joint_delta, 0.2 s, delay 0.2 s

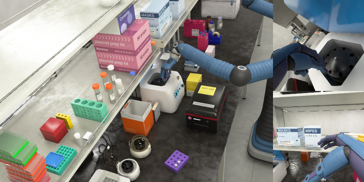R joints 95 35 -42 128 -128 91 -79, 581 -22 1404, 44 69 -58, 89 -25 38, 116, tips 15 -27 139, 23 111 142, 6 111 142, -11 111 137. L joints 113 55 -105 88 55 -97 100, 836 553 1063, 10 13 -99, -31 -94 -15, 3, tips 15 -31 144, 24 -48 143, 7 -50 142, -9 -33 62. Torso joints 314. Camera 177 2025 2231, 42 -67 -61, -89 -42 -14

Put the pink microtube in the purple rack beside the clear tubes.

R499500499501499500500500 L533563495602407572479497t501492499i498506497m500506497r500499497 T501
